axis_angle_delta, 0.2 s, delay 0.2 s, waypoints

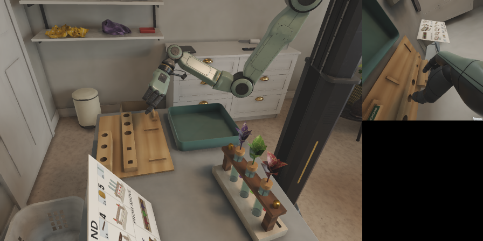R 647 92 141, 53 11 -84, -9 99 8, 49, tips 20 10 149, 19 102 150, 8 53 89, -14 49 79. Base. Camera 459 975 671, 4 -83 -56, -100 -7 3

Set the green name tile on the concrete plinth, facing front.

position: 0.6 -8.0 -5.0; rotation: -0.37 -0.29 0.88 8.5; gripper: 4.8; thumb: 0.0 0.1 0.0; index: 0.0 0.0 0.0; middle: 0.0 0.0 0.0; ring: 0.0 0.0 0.0
base: 0.0 0.0 0.0
